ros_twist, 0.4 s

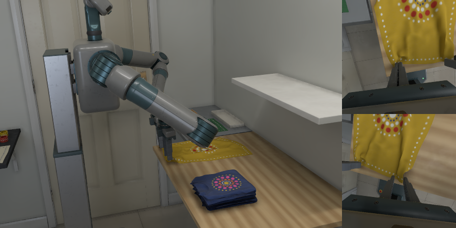R 342 -47 38, 5 15 -99, 9 -99 -14, 32. L 350 136 18, 5 -11 -99, -1 -99 11, 2. Base. Camera -31 -1631 764, 23 92 -30, 97 -26 -5

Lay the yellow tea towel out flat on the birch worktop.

right_twist: {linear: {x: -0.009, y: -0.032, z: 0.068}, angular: {x: 0.00, y: 0.00, z: 0.00}}
right_gripper: {position: 0.035}
left_twist: {linear: {x: 0.000, y: 0.000, z: 0.000}, angular: {x: 0.00, y: 0.00, z: 0.00}}
left_gripper: {position: 0.000}
cmd_vel: {linear: {x: 0.000, y: 0.000}, angular: {z: 0.000}}
